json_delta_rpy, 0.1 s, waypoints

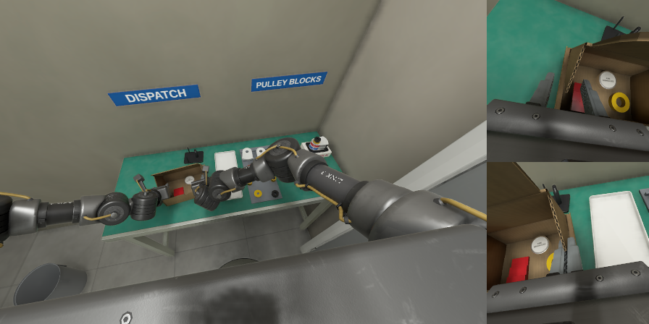R 558 104 97, 80 14 -58, 17 -98 0, 2. L 524 297 105, 70 11 -71, 16 -99 0, 46. Base. Head -9 54. Camera 122 -11 783, 58 -9 -81, -15 -99 0

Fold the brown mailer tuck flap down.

{"right": {"position": {"x": 0.5, "y": 0.1, "z": -0.3}, "rotation": {"roll": -0.1, "pitch": -0.3, "yaw": 0.0}, "grip": 0.04}, "left": {"position": {"x": -19.8, "y": 3.1, "z": 20.0}}, "base": {"forward": -0.1, "left": 0.0, "turn_left": 0.0}, "head": {"pan": 0.6, "tilt": -0.5}}
